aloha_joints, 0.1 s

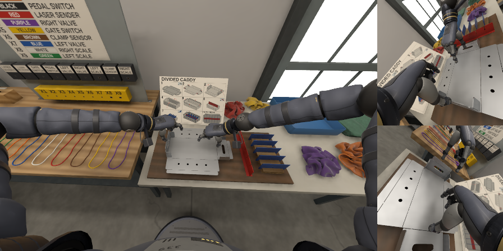R joints 107 33 -142 102 -16 10 101, 506 -87 855, 7 9 -99, 25 96 11, 58, tips 15 -3 124, 15 97 125, 6 43 74, -10 41 65, -22 40 58. L joints 96 51 -118 116 54 -18 32, 509 89 915, 18 -20 -96, -53 80 -26, 53, tips 16 0 125, 15 -93 125, 6 -44 74, -10 -40 66, -21 -39 59. Torso joints 682. Base. Camera 131 2 1392, 67 2 -74, 3 -100 0
[1.677, 0.893, -2.053, 2.020, 0.942, -0.315, 0.554, 0.55, 0.016, 0.000, 0.125, 0.015, -0.093, 0.125, 0.006, -0.044, 0.074, -0.010, -0.040, 0.066, -0.021, -0.039, 0.059, 1.868, 0.570, -2.472, 1.778, -0.275, 0.173, 1.766, 0.61, 0.015, -0.003, 0.124, 0.015, 0.097, 0.125, 0.006, 0.043, 0.074, -0.010, 0.041, 0.065, -0.022, 0.040, 0.058, 0.682, 0.000, 0.000, 0.000]

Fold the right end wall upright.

[1.856, 0.753, -2.265, 1.952, 1.350, -0.185, 0.213, 0.56, 0.015, 0.000, 0.125, 0.015, -0.093, 0.125, 0.006, -0.044, 0.074, -0.010, -0.040, 0.066, -0.021, -0.039, 0.059, 1.843, 0.676, -2.459, 1.830, -0.273, 0.093, 1.749, 0.61, 0.015, -0.004, 0.124, 0.015, 0.097, 0.125, 0.006, 0.044, 0.074, -0.010, 0.040, 0.065, -0.022, 0.040, 0.058, 0.682, 0.000, 0.000, 0.000]
